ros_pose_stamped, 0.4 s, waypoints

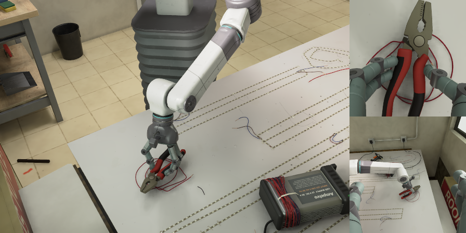R 438 -135 574, 66 65 -38, 71 -71 0, 126, tips 0 -75 146, 12 74 147, -12 74 147. L 706 120 53, 29 -4 -96, -14 -99 0, 39, tips 0 31 145, 12 -22 146, -12 -28 146. Camera 1434 402 875, -74 -23 -63, -24 97 -7
right_pose: {position: {x: 0.4384, y: -0.1348, z: 0.5739}, orientation: {x: -0.767, y: -0.317, z: -0.516, w: 0.213}}
right_gripper: {position: 0.1261}
right_thumb: {thumb_x: 0.0000, thumb_y: -0.0749, thumb_z: 0.1456}
right_index: {index_x: 0.0115, index_y: 0.0736, index_z: 0.1467}
right_middle: {middle_x: -0.0115, middle_y: 0.0736, middle_z: 0.1467}
left_pose: {position: {x: 0.7058, y: 0.1202, z: 0.0531}, orientation: {x: 0.986, y: -0.071, z: 0.148, w: 0.010}}
left_gripper: {position: 0.0391}
left_thumb: {thumb_x: 0.0000, thumb_y: 0.0310, thumb_z: 0.1447}
left_index: {index_x: 0.0115, index_y: -0.0222, index_z: 0.1459}
left_middle: {middle_x: -0.0115, middle_y: -0.0281, middle_z: 0.1462}

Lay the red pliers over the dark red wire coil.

right_pose: {position: {x: 0.4372, y: -0.1344, z: 0.5743}, orientation: {x: -0.766, y: -0.317, z: -0.516, w: 0.213}}
left_pose: {position: {x: 0.7085, y: 0.1209, z: 0.0288}, orientation: {x: 0.988, y: -0.072, z: 0.138, w: 0.006}}
left_gripper: {position: 0.0241}
left_thumb: {thumb_x: 0.0000, thumb_y: 0.0067, thumb_z: 0.1371}
left_index: {index_x: 0.0115, index_y: -0.0003, index_z: 0.1381}
left_middle: {middle_x: -0.0115, middle_y: -0.0095, middle_z: 0.1409}
